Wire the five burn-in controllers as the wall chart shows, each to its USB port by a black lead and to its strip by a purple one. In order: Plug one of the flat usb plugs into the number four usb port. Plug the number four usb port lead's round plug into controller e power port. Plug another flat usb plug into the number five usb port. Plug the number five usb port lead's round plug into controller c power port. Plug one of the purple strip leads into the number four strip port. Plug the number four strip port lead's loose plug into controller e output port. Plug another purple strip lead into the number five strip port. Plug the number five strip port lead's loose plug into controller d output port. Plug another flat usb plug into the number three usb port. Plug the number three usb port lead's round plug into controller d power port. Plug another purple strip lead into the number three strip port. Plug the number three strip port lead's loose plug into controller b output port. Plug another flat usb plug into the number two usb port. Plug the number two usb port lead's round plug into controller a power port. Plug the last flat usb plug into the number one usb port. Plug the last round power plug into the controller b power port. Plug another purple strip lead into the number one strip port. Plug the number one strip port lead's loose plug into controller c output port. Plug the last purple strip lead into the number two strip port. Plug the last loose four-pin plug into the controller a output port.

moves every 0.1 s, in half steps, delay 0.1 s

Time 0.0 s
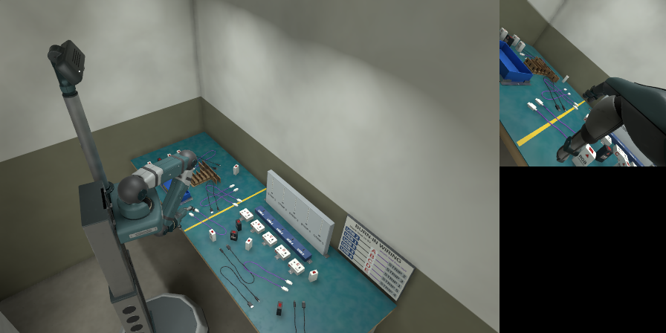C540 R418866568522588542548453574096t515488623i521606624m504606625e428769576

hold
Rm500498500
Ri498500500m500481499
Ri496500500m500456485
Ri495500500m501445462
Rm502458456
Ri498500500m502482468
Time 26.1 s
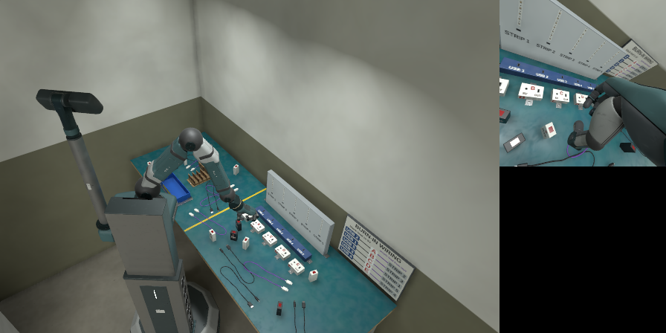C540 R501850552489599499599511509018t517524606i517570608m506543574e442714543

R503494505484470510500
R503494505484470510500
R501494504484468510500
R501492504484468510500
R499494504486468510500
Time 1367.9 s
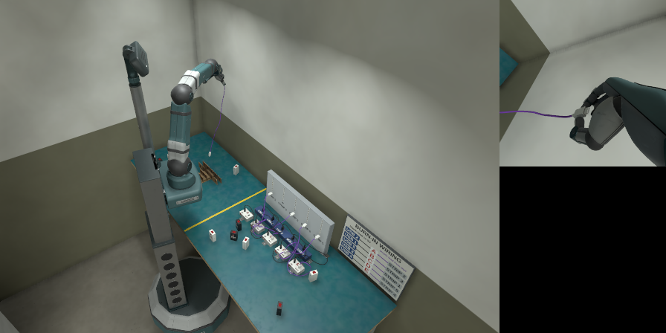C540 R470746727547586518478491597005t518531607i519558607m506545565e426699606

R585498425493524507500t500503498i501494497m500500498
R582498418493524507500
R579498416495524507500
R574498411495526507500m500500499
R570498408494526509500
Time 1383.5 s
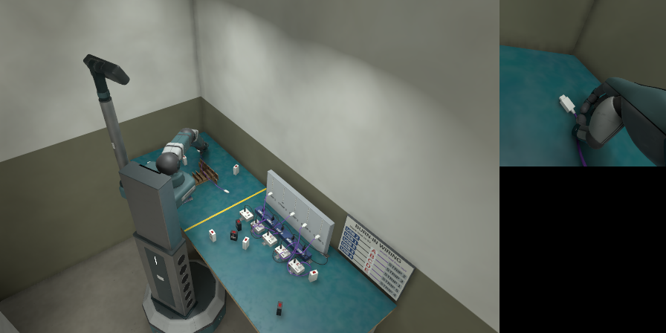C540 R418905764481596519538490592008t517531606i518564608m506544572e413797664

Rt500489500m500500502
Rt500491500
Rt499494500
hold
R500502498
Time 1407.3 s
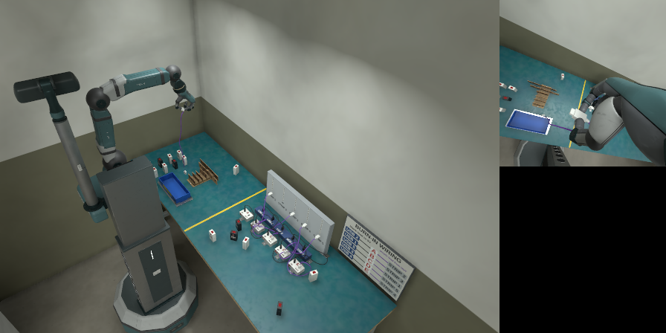C540 R414745650461592497588538528007t517529607i520555609m506546562e337695589

B514501512
R505500497 B505501502
B502501493
B502501483
B505501472
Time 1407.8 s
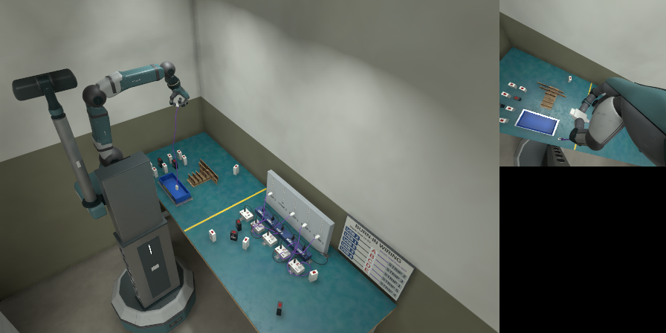C540 R408745656461592497587538530007t517529607i520555609m506546562e332695595

R498500502 B507501461
B510500451
R502500498500502500500t501502498 B511500442
B513500434
B514500428
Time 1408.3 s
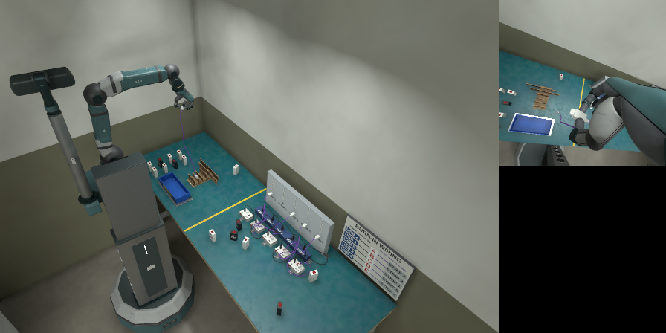C540 R417745648461592503591538515007t518529607i520555609m506546562e332695600

B515500422
B515500417
B516499414
R500500498 B517499412
B517499413
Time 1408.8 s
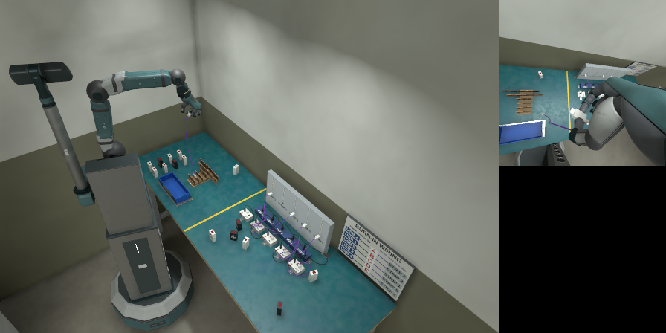C540 R427745633463592513592538492007t518529607i520555609m506546562e333695606

B516499415
B515499418
B515499423
B514499429
B512500436
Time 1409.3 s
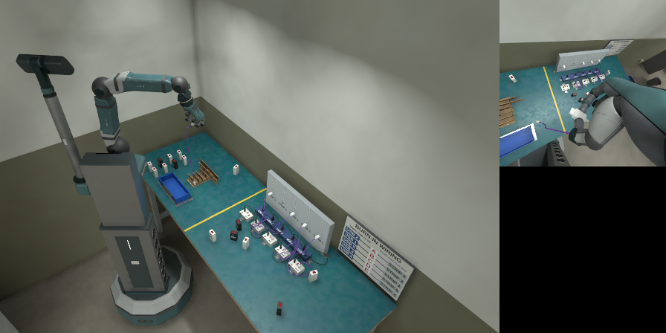C540 R434745610469592524585538464007t518529607i520555609m506546562e337695615

B510500446
R500500498 B509500456
B507500465
B505500476
B503500488
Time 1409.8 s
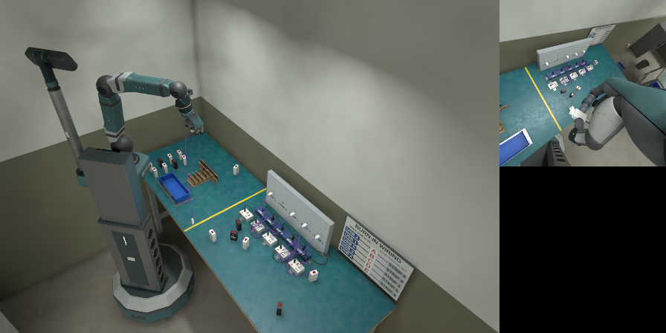C540 R435745598473592529578538450007t518529607i520555609m506546562e339695619

R500498500
hold
hold
hold
hold
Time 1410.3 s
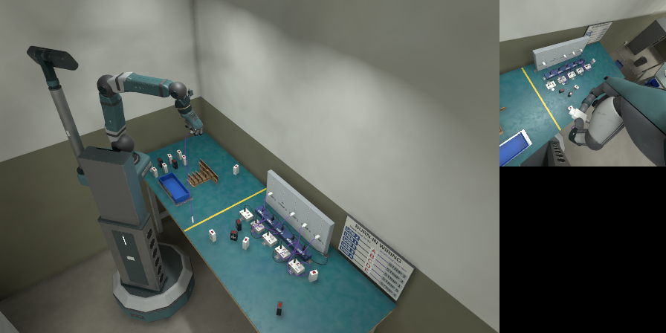C540 R435744597474592529577538449007t518529607i520555609m506546562e340695619

B500500500
hold
hold
hold
hold
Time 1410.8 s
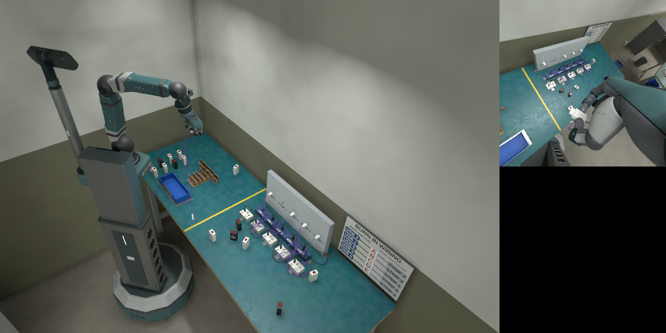C540 R435744597474592529577538449007t518529607i520555609m506546562e340695619

hold
hold
hold
hold
hold
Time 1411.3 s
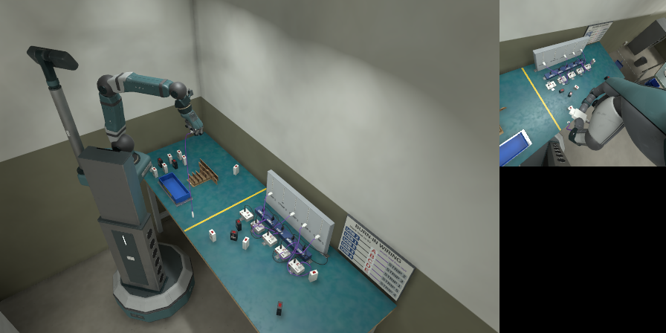C540 R435744597474592529577538449007t518529607i520555609m506546562e340695619

hold
hold
hold
hold
hold
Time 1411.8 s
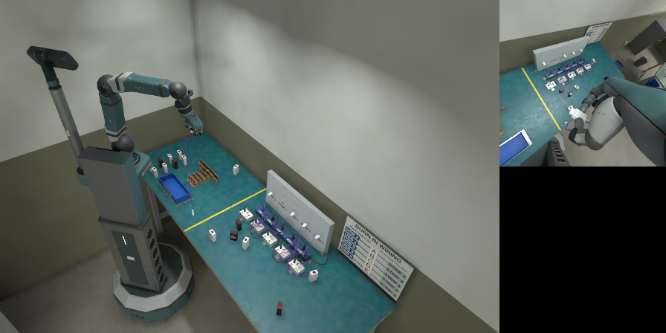C540 R435744597474592529577538449007t518529607i520555609m506546562e340695619

R498512500500502500500
R494526497500504500500
R491548494502508498500
R489568494502512498500
R489586494502514498500
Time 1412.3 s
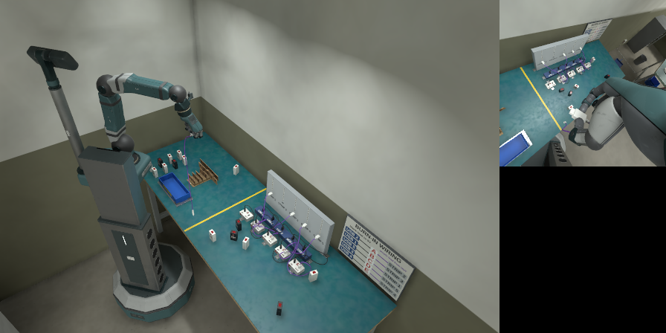C540 R434752597475592531575538446007t518529607i520555609m506546562e338695620

R490600496502512498500t501504498i500492495
R495606503501506496500t501505497i500491494
R503604509t501506497i501490494
R513600518499496492500t500507496i502489493
R526594529498492488500t500508495i503487492
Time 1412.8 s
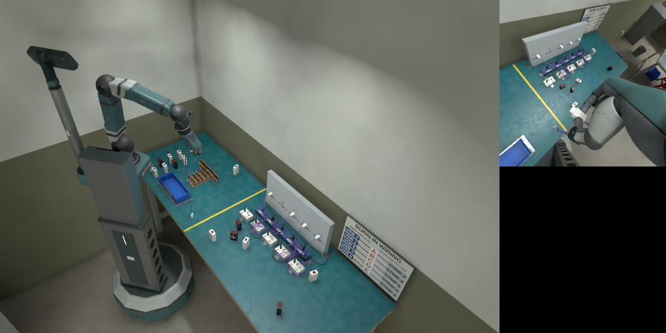C540 R433778598479592533572537442006t520530608i518556609m506546562e340695619

R536584540497488483500
R544574550497486479500
R551568561498486475500t499507494
R555564570498484473500
R554560576498484473500
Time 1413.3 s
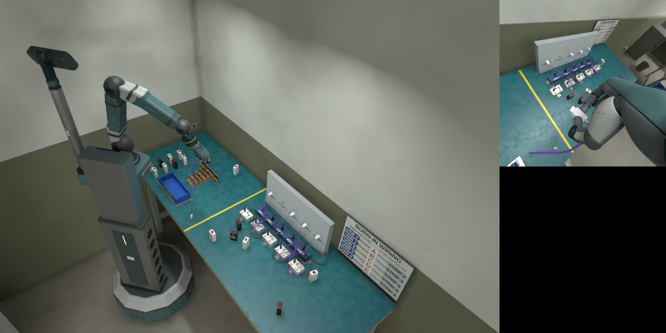C540 R445799610491595529583523450006t520531608i518556610m506546562e351696618

R552560576500484474500
R553564574502486476500
R553566572502486478500
R556570568503488482500
R558572564504490487500
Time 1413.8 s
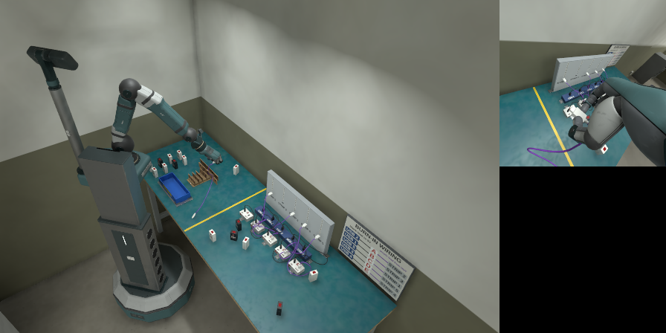C540 R459816627506596529592505462005t520531608i518556610m506546562e371701620

R559574560504490490500
R557574560504490490500
R555574562504490490500
R552572563504492490500t497507494
R551572561503492492500
